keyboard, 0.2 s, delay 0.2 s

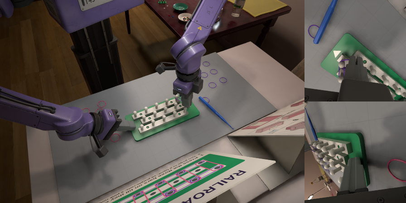R -82 580 343, 71 62 33, -56 78 -27, 0. L 113 536 408, 11 99 -8, -57 0 -82, 2. Base. Camera 612, -1 79 61, 100 1 0

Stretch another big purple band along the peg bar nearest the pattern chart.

L> a3 f9 s2 z2
